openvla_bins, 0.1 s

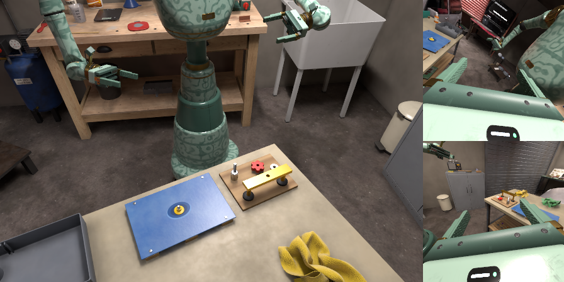R -314 -225 1032, 95 25 -19, -28 43 -86, 110. L 236 -429 1078, -94 28 -17, -33 -84 43, 110. Base. Camera 1586, -2 -73 -69

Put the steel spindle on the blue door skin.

128 128 128 128 128 128 255 128 128 128 128 128 128 255 133 120 128
